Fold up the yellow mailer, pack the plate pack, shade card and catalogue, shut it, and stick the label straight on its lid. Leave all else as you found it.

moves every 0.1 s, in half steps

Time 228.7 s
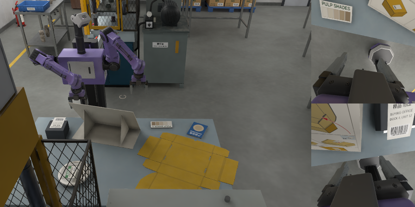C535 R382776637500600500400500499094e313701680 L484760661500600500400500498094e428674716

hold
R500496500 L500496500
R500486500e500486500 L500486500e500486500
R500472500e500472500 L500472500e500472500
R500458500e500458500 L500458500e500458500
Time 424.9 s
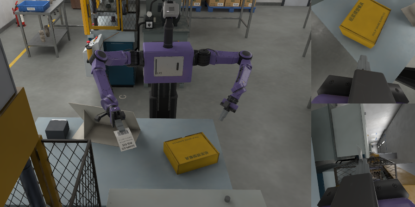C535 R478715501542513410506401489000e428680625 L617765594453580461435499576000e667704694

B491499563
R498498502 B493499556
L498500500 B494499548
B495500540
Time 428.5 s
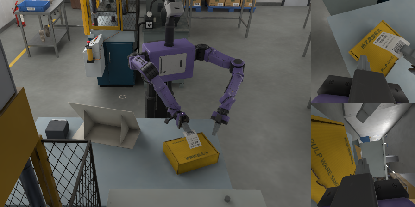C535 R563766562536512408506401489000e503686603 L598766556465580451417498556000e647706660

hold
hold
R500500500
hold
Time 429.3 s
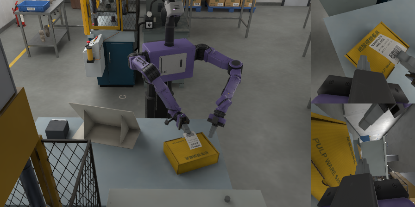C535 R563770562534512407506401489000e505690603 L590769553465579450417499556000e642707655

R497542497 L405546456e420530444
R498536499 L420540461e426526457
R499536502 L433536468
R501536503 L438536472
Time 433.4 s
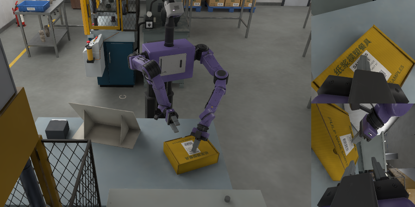C535 R544768574533512407506401489050e505683604 L568785542465579450418499557000e620718644

R422446470500500500500e434438500 L490504533
R447462483e454458503 L491516531
R475482493 L497514516
L497498508
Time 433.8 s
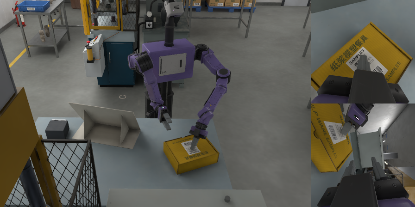C535 R533761570534513407505401489050e495674604 L567785547465579450417499556000e623716645

L497488509
L492492523
L488506534
L487516529
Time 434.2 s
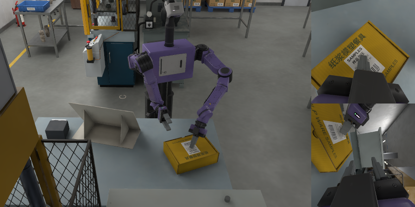C535 R533761570534513407506401489050e495674604 L565785550465579450418499557000e626713645

L495516515
L498498506
L497486509
L492492523
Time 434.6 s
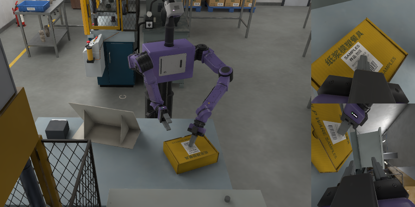C535 R533761570533513407506401489050e496674604 L565785552465579450418499557000e627712646

L489504532e516494508
L489518530
L495516515
L498496506
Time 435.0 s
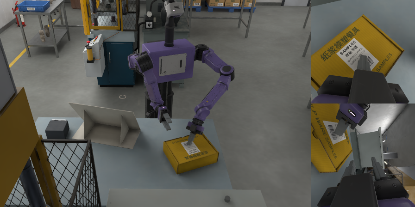C535 R533761570533512407506401489050e495674604 L563786557465579450418499557000e629711647

L496486511
L490492522
L487504531
L490516528
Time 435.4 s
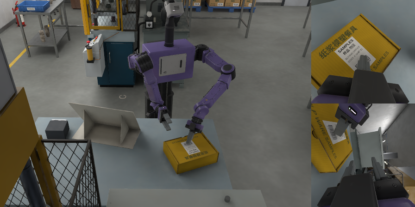C535 R533761570533512407506401489050e495674604 L562785560465579450418499557000e630709647

L495518515
hold
L501508503
L506486506
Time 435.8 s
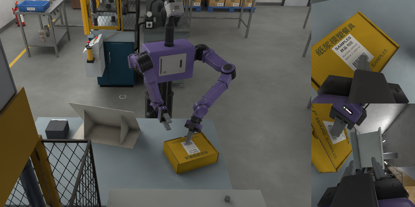C535 R533761570533512407506401489050e495674604 L561786562465579450418499557000e631709647

L517460512503500499540e525478513
L539438527500500500540e551466531
L563432544500500500540e572462549
L583434559
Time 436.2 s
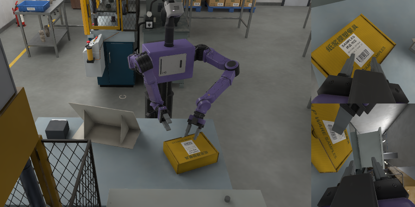C535 R533761570533512407505401489050e495674604 L567777566465579450417499556049e639704652

L593436567
L596438570e582466591
L596438570e578474602
L596438570
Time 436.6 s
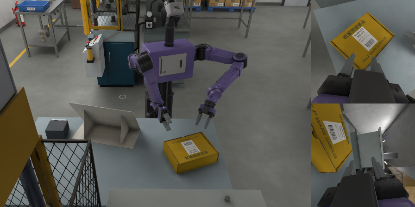C535 R533761570534512407506401489050e496674604 L584765578465579450417500556049e654697668

L593442567
L564460546
L530482523
hold
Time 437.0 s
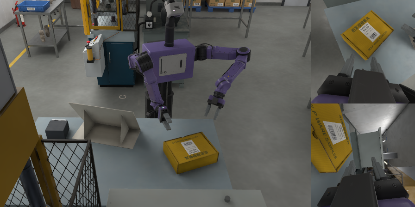C535 R534761570533512407506401489050e495674604 L597757588465579450417499556049e661694683

hold
hold
hold
hold
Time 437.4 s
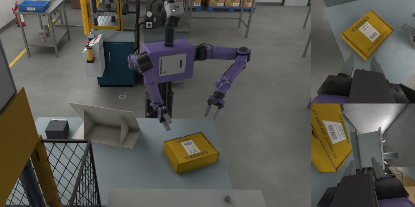C535 R533761570533512407506401489050e495674604 L597758587465579450418499557049e661694683

R499498502 L502498501
R499498502 L502498501
hold
hold
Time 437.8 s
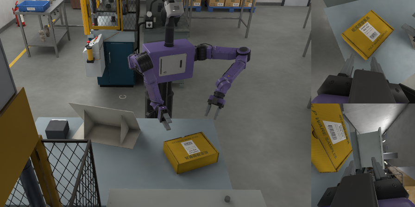C535 R533761570533513407506401489050e495674605 L597757587465579450418499557049e662694683

hold
hold
hold
hold
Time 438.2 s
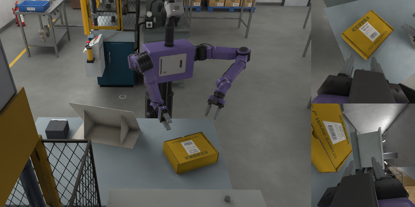C535 R533761570533512407506401489050e495674605 L597757588465579450418499557049e662694683

hold
hold
hold
hold
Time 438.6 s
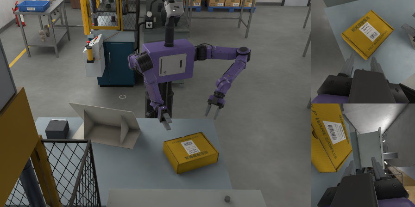C535 R533761570533512407506401489050e495674605 L597757587465579450418499557049e662694683

done
